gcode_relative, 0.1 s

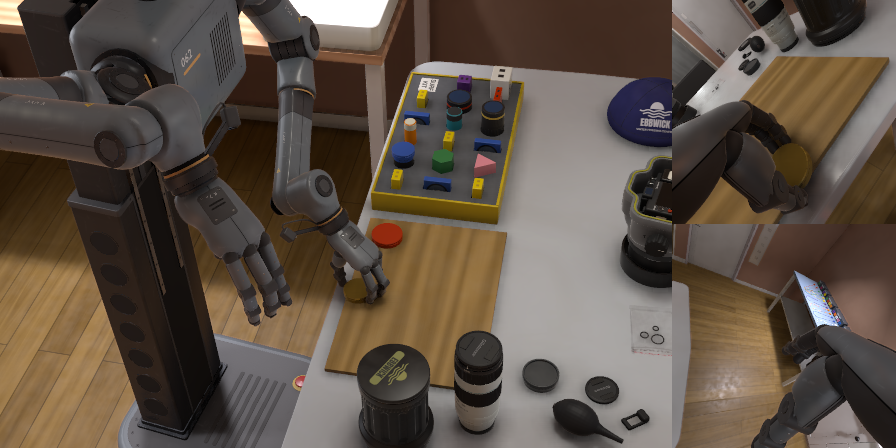R 420 -477 600, -1 0 -100, 87 -50 -1, 96, tips 17 -13 122, 29 106 123, 6 107 125, -18 107 121. L 349 34 26, 1 -1 -100, -96 26 -1, 55, tips 17 -8 124, 26 -79 125, 6 -79 125, -13 -40 67. Base. Camera 895 -1243 1517, -30 66 -69, 93 35 -7

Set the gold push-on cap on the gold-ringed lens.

T2 G91 G1 X0.0 Y0.0 Z0.0 A0.0 B0.0 C0.0 S38.4
T2 M100 (thumb) -0.2 -5.8 0.0
T2 M100 (middle) 0.0 3.9 -1.0
